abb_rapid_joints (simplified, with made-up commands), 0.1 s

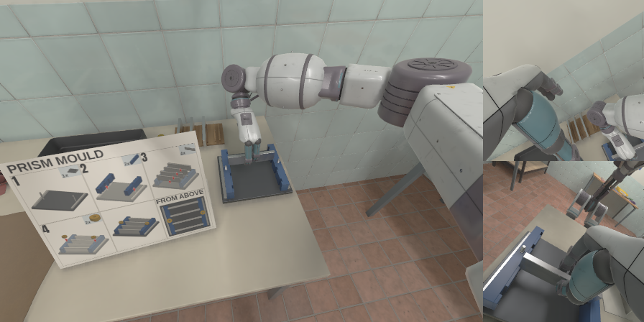R joints 109 33 -97 84 119 -104 -123, 650 -139 77, -6 -2 -100, -100 6 6, 6, tips 21 46 152, 30 72 154, 6 74 154. L joints 130 16 -59 96 69 -115 69, 665 -72 588, 0 0 -100, -100 0 0, 119, tips 22 14 152, 30 -130 154, 6 -130 154. Torso joints 459. Base. Head -11 49. Camera 204 -15 575, 65 -13 -75, -20 -98 0
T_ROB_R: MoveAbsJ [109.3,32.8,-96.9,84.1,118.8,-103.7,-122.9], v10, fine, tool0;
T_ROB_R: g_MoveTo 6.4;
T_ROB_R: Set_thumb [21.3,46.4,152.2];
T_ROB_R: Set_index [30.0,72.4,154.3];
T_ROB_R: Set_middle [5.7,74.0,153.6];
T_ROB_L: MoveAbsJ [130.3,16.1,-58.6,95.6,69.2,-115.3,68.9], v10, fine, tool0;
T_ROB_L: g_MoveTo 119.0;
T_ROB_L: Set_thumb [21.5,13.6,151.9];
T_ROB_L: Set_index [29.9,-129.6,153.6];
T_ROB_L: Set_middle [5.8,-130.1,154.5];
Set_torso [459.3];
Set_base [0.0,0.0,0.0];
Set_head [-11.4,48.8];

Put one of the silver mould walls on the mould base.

T_ROB_R: MoveAbsJ [109.1,32.7,-96.9,84.3,118.4,-103.5,-123.0], v10, fine, tool0;
T_ROB_R: g_MoveTo 0.0;
T_ROB_R: Set_thumb [24.5,69.8,142.9];
T_ROB_R: Set_index [29.3,55.7,147.5];
T_ROB_R: Set_middle [6.1,67.4,150.8];
T_ROB_L: MoveAbsJ [130.3,16.1,-58.6,95.7,69.2,-115.3,68.9], v10, fine, tool0;
Set_base [0.2,0.1,0.0];
Set_head [-11.4,48.9];
